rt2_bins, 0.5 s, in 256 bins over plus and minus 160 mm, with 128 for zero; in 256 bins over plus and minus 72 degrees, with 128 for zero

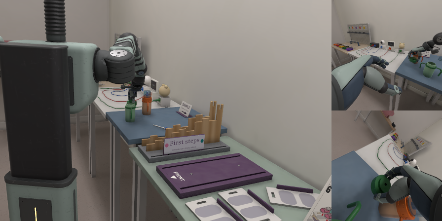R 690 -153 77, 10 1 -99, 93 37 10, 47, tips 13 8 105, 20 68 105, 5 68 105, -8 34 51. L 543 164 182, -1 -79 -61, -98 12 -14, 67, tips 12 1 104, 20 -79 106, 5 -79 105, -9 -34 56. Base. Camera -948 -432 516, 96 5 -28, 7 -100 5

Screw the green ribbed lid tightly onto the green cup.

0 99 125 194 121 111 157 151 128 128 128 128 128 128 128 128 128 128 128 126 122 64 101 118 132 144 41 128 128 128 128 128 128 128 128 128 128 128 128 128 128 128
